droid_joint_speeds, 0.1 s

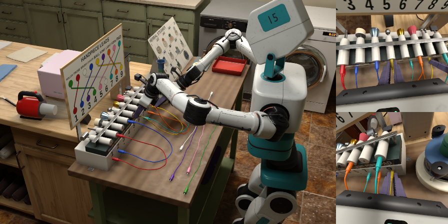R joints 106 44 -122 105 -131 36 -74, 624 -150 51, 69 27 -67, -10 -89 -45, 11. L joints 110 24 -106 78 -88 60 -128, 652 79 139, 48 -19 -86, -11 -98 16, 11. Torso joints 358. Base. Camera 140 1474 1119, 21 -81 -55, -97 -25 0

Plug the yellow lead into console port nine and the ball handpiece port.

[0.00, 0.00, 0.00, 0.00, 0.00, 0.00, 0.00, 0.80, 0.00, 0.00, 0.00, 0.00, 0.00, 0.00, 0.00, 0.80, 0.000, 0.000, 0.000, 0.00]
